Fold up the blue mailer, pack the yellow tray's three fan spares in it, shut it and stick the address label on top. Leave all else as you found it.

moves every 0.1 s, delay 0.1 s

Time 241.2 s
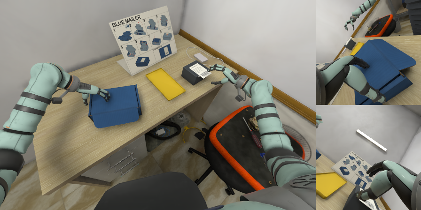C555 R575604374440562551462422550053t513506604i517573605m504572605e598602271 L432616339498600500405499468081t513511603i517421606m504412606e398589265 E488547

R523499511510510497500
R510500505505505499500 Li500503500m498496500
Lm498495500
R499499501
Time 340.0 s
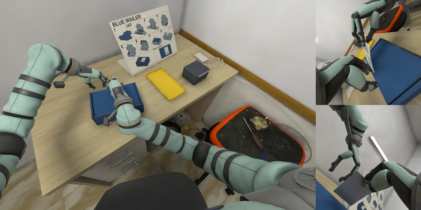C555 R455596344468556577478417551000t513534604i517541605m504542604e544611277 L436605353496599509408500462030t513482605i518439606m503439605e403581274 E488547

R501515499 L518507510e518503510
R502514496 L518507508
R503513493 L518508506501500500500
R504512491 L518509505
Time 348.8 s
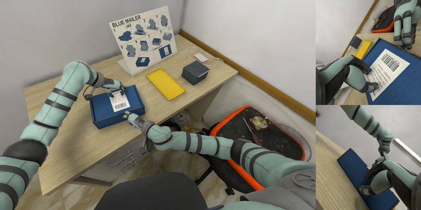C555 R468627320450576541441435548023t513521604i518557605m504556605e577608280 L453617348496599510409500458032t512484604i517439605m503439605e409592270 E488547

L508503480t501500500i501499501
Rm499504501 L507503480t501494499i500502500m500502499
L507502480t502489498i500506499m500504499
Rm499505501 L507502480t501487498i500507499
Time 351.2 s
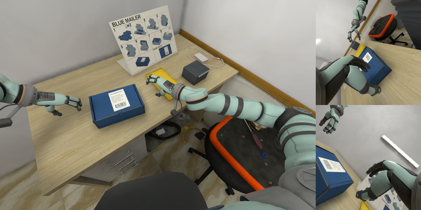C555 R499599348450577540441436549053t513507604i518572605m503572605e604575294 L415598313496599510409500458053t513493605i518428606m503428605e377583238 E488547

R507497506 L491498497e498497498
hold
hold
hold
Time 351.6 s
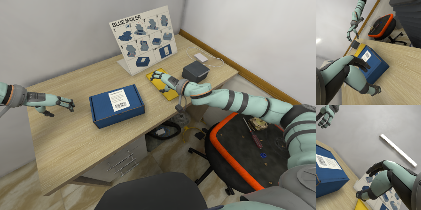C555 R501599349450577541441436549053t513507604i518572605m503572605e605574294 L412598313496599509409500458053t513493605i518428606m503428605e377582237 E488547

hold
hold
hold
hold
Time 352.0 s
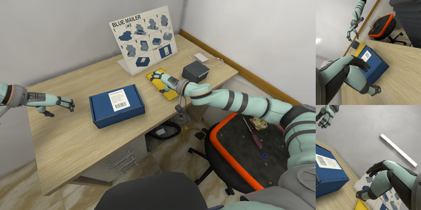C555 R501599349450577541441436549053t513507604i518572605m503572605e605574294 L412598313496599509409500458053t513493605i518428606m503428605e377582237 E488547

hold
hold
hold
hold
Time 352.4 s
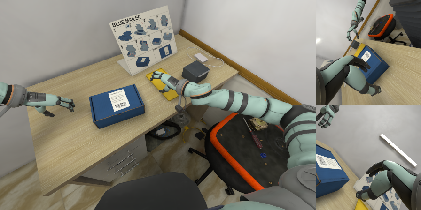C555 R501599349450577541441436549053t513507604i518572605m503572605e605574294 L412598313496599509409500458053t513493605i518428606m503428605e377582237 E488547

done
